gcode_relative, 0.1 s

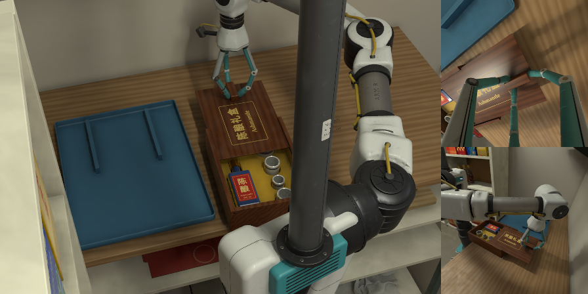R 656 -274 86, -12 4 -99, 23 -97 -6, 37, tips 0 -18 199, 37 20 199, -14 7 199. Base. Camera -424 403 1223, 59 -35 -73, -51 -86 0

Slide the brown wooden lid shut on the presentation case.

G91 G1 X-18.6 Y5.7 Z0.2 A0.2 B0.2 C0.0 S22.5
